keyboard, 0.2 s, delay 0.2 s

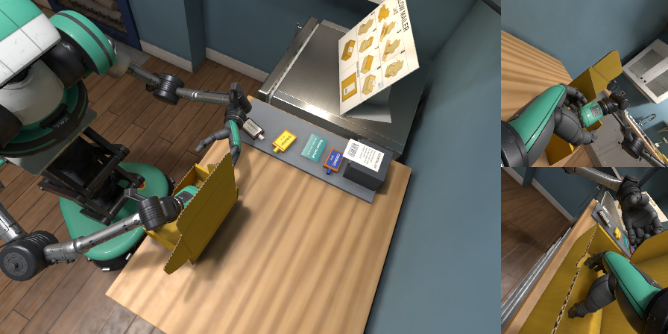R -114 859 323, 13 99 -6, 51 -2 86, 93, tips 14 -8 124, 21 100 125, 4 100 125, -13 101 121, -28 99 105. L -71 718 419, -78 7 -63, -63 2 78, 59, tips 15 -10 124, 21 -84 125, 4 -83 125, -13 -85 122, -27 -87 109. Base. Camera 1724, 6 87 48, 100 -6 0

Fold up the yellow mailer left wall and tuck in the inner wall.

R> x4 L> d5 r2 w40
